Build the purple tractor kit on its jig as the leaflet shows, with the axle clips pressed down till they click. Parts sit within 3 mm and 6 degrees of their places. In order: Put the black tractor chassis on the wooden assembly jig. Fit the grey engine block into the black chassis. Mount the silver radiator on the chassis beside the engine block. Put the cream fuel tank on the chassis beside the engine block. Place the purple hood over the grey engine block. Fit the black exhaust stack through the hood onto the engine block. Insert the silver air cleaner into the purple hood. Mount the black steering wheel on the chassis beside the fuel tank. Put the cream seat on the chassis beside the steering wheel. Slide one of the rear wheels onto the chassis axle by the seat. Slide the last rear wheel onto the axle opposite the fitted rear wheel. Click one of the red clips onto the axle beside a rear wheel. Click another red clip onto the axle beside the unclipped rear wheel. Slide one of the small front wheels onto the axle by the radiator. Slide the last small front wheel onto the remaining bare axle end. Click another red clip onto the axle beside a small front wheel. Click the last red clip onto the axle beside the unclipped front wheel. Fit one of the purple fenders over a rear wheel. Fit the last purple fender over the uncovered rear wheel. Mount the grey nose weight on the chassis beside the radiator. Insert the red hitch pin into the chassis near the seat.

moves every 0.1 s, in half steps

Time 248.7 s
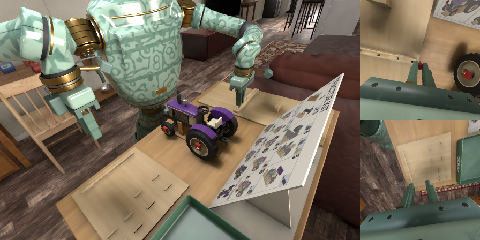C539 R439573330500600500576500435029e369522352 L551608402501600500434500425012e575557473

L496466408
L492466406
L491466408
L483466409
L475466411
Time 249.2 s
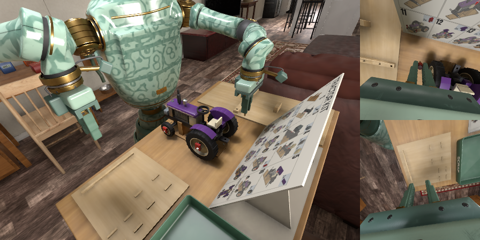C539 R439573330500600500576500435029e369522352 L549600380500600500434500425012e565551450

L461466416499500501500
L448468423
L433472434
L426480446
L434508458
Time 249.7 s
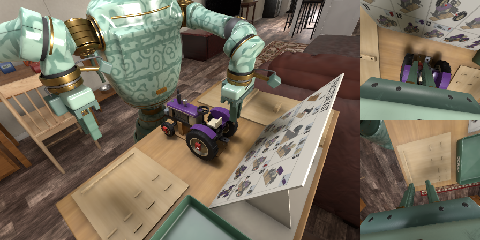C539 R439573330500600500576500435029e369522352 L532593359500600500434500425012e548545431

L450538470
L472550485
L490542495
L497524500
hold
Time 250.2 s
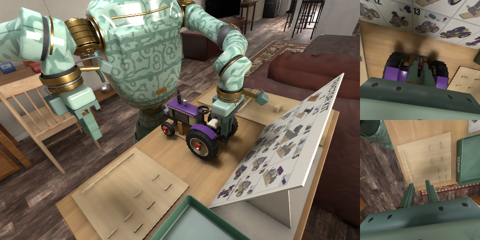C539 R439573330500600500576500435029e369522352 L526602356500600500434500425012e541550427

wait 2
L501500501
hold
L500502503501498501500
L500504503
L501508501
L500508500
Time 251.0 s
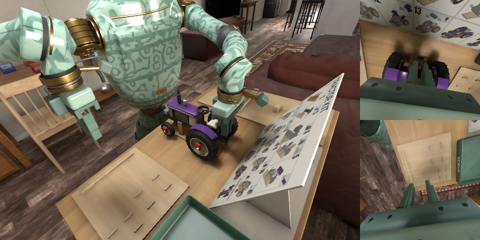C539 R439573330500600500576500435029e369522352 L527603356499600500435500424012e540551427

L499508501
L499510501
L501510501
L500510500
L500510500
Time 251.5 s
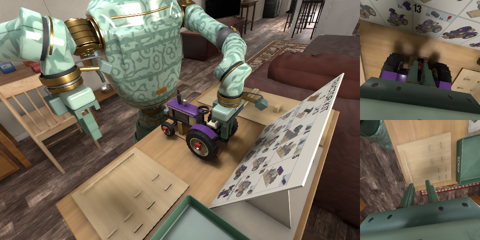C539 R439573330500600500576500435029e369522352 L527606356499600501435500424012e540552427

L500510500
L501508501
L501508501
L501510501
L500510500
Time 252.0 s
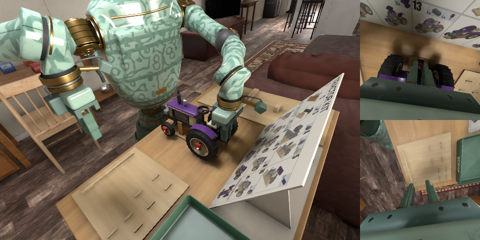C539 R439573330500600500576500435029e369522352 L527609356499600501435500424012e539553427

L500508500
hold
hold
L500500500
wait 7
L500500500500500500513
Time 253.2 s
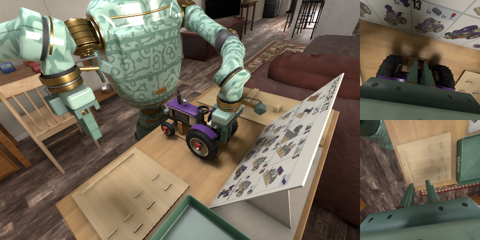C539 R439573330500600500576500435029e369522352 L526610356499600501435500424012e539554427

hold
hold
L499498501
hold
L501486501
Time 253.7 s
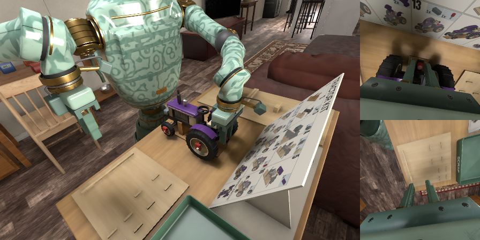C539 R439573330500600500576500435029e369522352 L526610356499600501435500424025e539554427

L501470501
L501446504
L503422509500500500503
L506414521
L516418540500500500505
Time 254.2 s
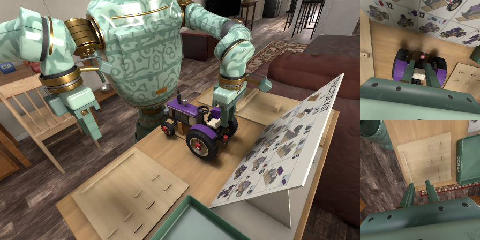C539 R439573330500600500576500435029e369522352 L527594358499600500435499424028e544546429

L523436560
L531458578501500501505
L534482589
L535498593503500500505
L535508593
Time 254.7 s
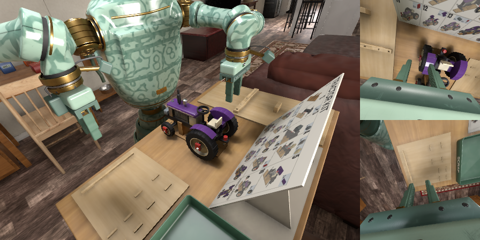C539 R439573330500600500576500435029e369522352 L537584381500600499435499424043e563542445

L535512593503500500505
L533512592
L534510586
L529508572
L521508555
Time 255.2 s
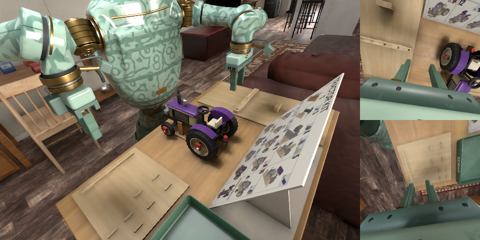C539 R439573330500600500576500435029e369522352 L545587401500600499435499424048e575544466

L510504532
L504502513503500500503
hold
hold
L499498501
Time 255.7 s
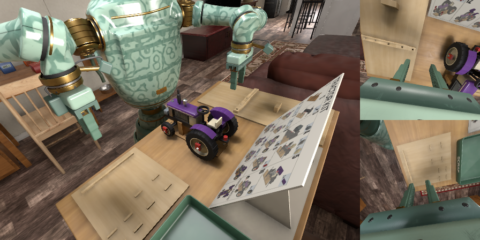C539 R439573330500600500576500435029e369522352 L546588405500600501435500424051e577544470

hold
hold
hold
hold
hold
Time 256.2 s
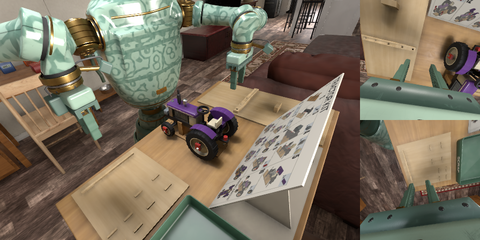C539 R439573330500600500576500435029e369522352 L546588405500600501435500424051e577544470

done
